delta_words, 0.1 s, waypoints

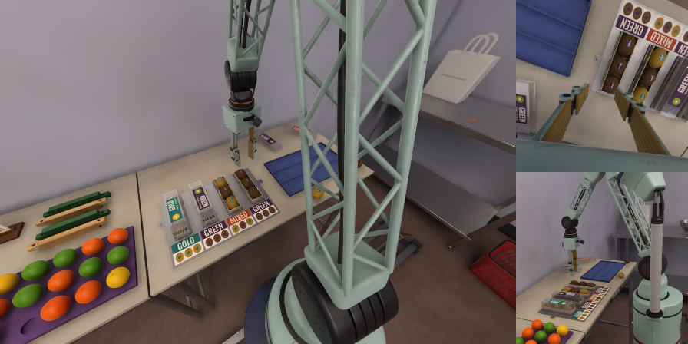R -62 517 592, -2 100 -2, -75 -2 -66, 68. Base. Head -30 46. Camera 1493, 0 72 69, 100 0 0

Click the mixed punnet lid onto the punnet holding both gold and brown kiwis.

R right 38 down 1 away 41 tipaway 1 tipright 1 E502500
